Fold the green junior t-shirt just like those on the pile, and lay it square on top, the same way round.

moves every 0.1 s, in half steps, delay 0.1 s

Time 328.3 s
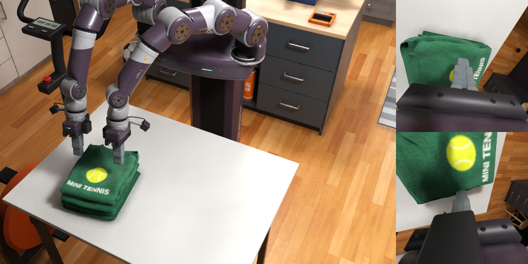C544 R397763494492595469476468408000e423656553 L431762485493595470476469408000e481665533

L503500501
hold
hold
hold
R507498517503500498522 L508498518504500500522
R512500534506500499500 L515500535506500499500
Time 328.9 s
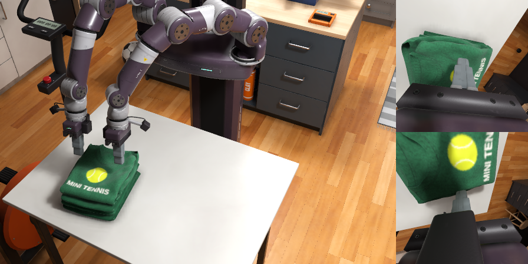C544 R397763495492595471476470408000e423656552 L431763486493595471476470408000e481665533

R517504548510500497500 L517504548511500499500
R518508554511500496500 L518510554512500498500
R517516552514500497500 L517518552514500497500
R514522545514500497500 L516524546514500497500
R510528535514500497500 L513530536512498498500
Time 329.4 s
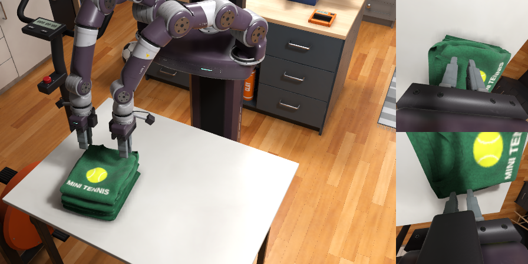C544 R401766507495598480475480405022e423653555 L435766498495598480475480405022e481662536

R510528526510500497500 L510530526510500497500
R508516514 L506518515506500499500
R504504507502500499500
hold
R503498501
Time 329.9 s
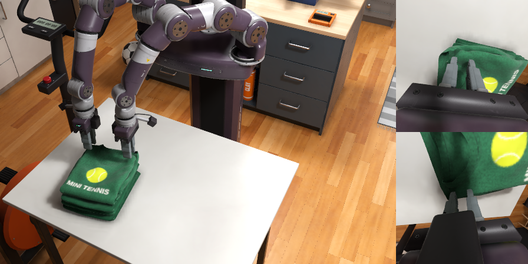C544 R402771512497599486475486404022e422656554 L436771503496599486475486404022e480665536

hold
R502502499 L501502502
R503508501 L503508501
R501510502 L503510501
R501508502 L503510501
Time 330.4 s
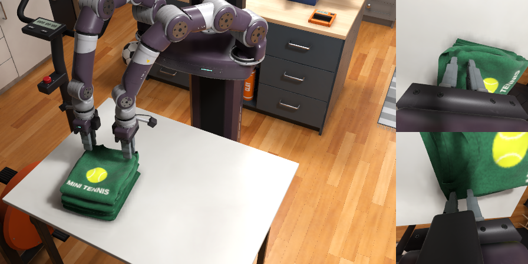C544 R402773512497599486475486404022e422657553 L436772503496599486475486404022e480665536

R503508501 L503510501
R504510503 L503510501
R504510503501500502500 L503508501
R503510501 L501508502
R503510501 L504510503
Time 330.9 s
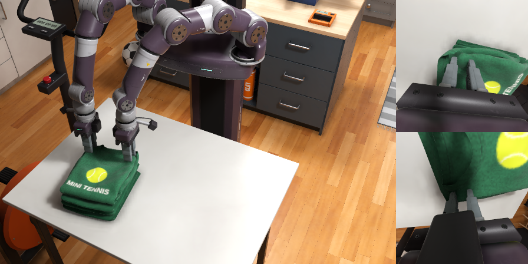C544 R402776512496599487475486404022e421659552 L436775503496599486476486404022e479668535

R503510501 L504510503
R501508502 L503510501
R501508502 L503510501500502500500
R503508501 L503510501
R503510501 L503510501
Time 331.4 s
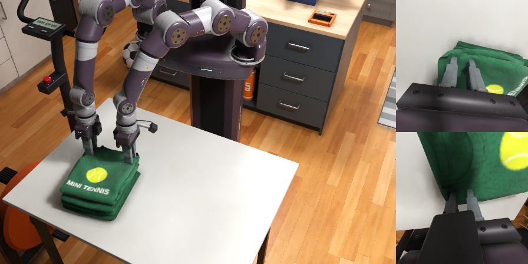C544 R402779512496599487475486404022e421662551 L436779503496599487475486404022e478670535

R503508501 L503508501
R503498501 L503498501
hold
hold
hold
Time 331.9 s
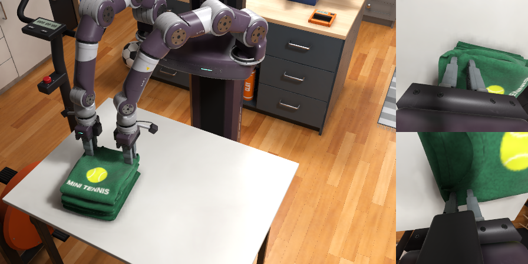C544 R402779511496599487475486404022e421663551 L436779503496599487475486404022e478671535

hold
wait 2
R502486503 L503486501
R502470503 L501470502500498500500
R502456503 L501454502
R503446505 L504446503
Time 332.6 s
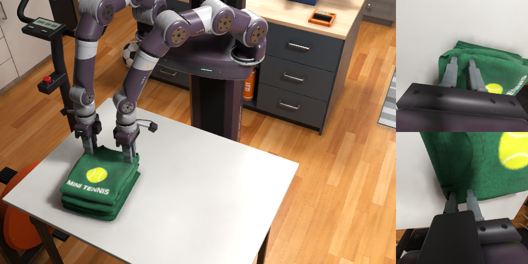C544 R402776512496599487475486404022e421660552 L436776503496599487475486404022e479669535

R503444510502498499500 L506444506502500499500
R502446512 L509446511
R502454512502500499500 L507454512502500499500
R502464512 L509464511502500499500
R502478508502500499500 L507478508
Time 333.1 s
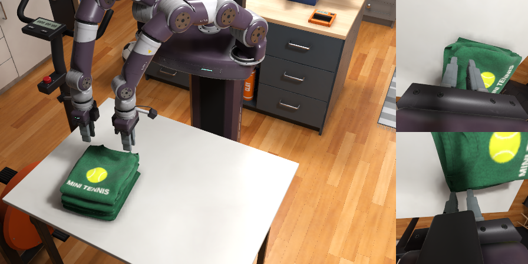C544 R402763514497599487476487404022e423650557 L437763505497599487475487404022e482658538

hold
hold
R503498501
hold
hold
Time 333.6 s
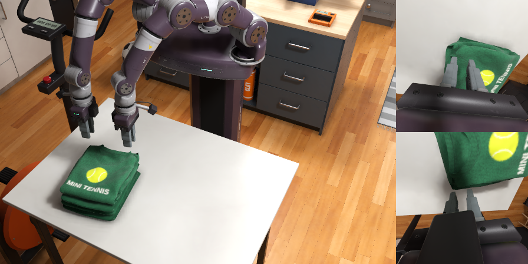C544 R402761515497599488476488404022e424648559 L438760505497599488475488404022e483656538

hold
R504498503
hold
hold
hold
R504484511503500501540 L510484510502500499540
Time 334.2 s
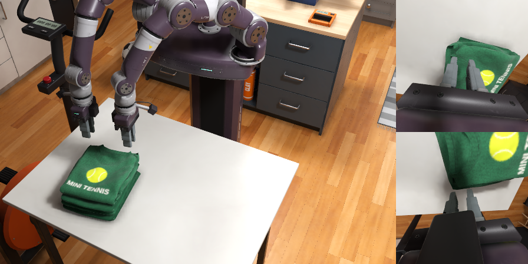C544 R402760515497599488476488404022e424648559 L438760505497599488475488404022e483656538

R505470525503500501540 L519470522503500501540
R506454540503500501540 L531456535504500500540
R508446551504502500518 L540448544504500500528
R510446556506502499500 L545446548505500497500
R511450558506500499500 L549448551507500496500
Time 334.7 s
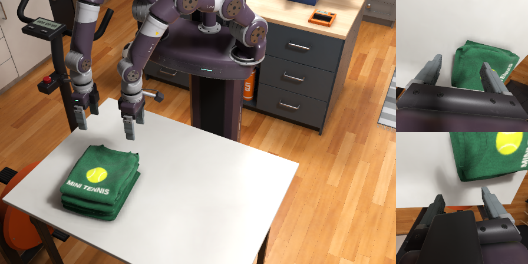C544 R403751524497600491475490404080e426640565 L444751513497600491475490404080e488647543

R512454559508500498500 L553454551508500498500
R515460560510500497500 L558460550508500498500
R519464558510500497500 L562464550510500497500
R518468557508500498500 L565468546510500497500
R516476546508500498500 L556476535507500496500
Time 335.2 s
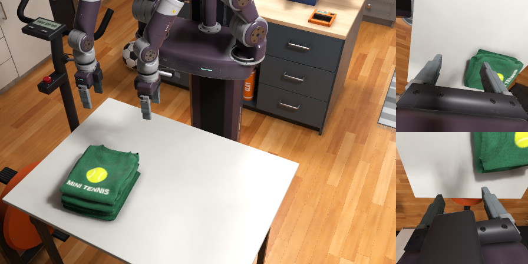C544 R406740540499600497475497403080e431630577 L458740526498600497475497403080e499633550

R514484533 L544486526505500497500
R508492518 L524492514
hold
hold
L503500501
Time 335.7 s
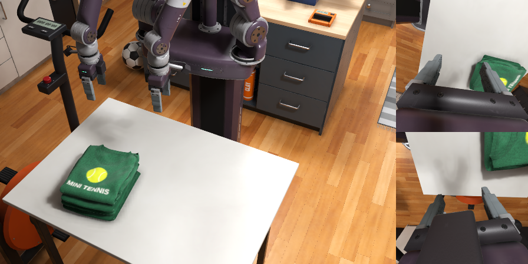C544 R408737545500600500475499403080e433627582 L466737531500600500475500403080e505628553

hold
hold
hold
hold
hold
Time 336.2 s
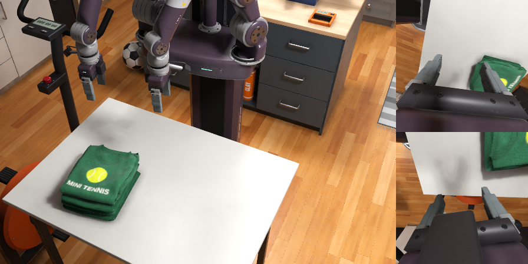C544 R408738545500600500475500403080e433627582 L466738531500600500475500403080e505628553

hold
hold
hold
hold
hold
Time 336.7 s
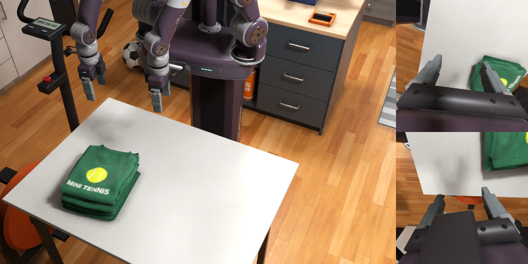C544 R408738545500600500475500403080e433627582 L466738530500600500475500403080e505628553

done
